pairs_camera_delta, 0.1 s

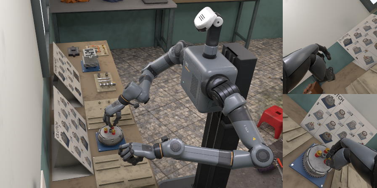R -154 161 1666, -9 85 52, -95 10 -31, 5, tips 16 35 123, 24 55 124, 6 58 125, -13 40 64. L -71 275 1308, -68 63 37, 73 54 42, 13, tips 17 -26 108, 26 -67 110, 6 -44 75, -13 -40 67. Base. Camera 1154, 4 -83 -55

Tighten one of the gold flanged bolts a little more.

R: position x=-1 y=+2 z=+1 rotation rx=+0.0 ry=+13.6 rz=+8.5 grip=-5 thumb thumb_x=+2 thumb_y=+9 thumb_z=-2 index index_x=+0 index_y=-4 index_z=-1 middle middle_x=+0 middle_y=-6 middle_z=-2 ring ring_x=+0 ring_y=+0 ring_z=-2 | L: position x=+0 y=+0 z=+0 thumb thumb_x=+0 thumb_y=+0 thumb_z=+0 index index_x=+0 index_y=+0 index_z=+0 middle middle_x=+0 middle_y=+0 middle_z=+0 ring ring_x=+0 ring_y=+0 ring_z=-1 | base forward=+0 left=+0 turn_left=+0.0
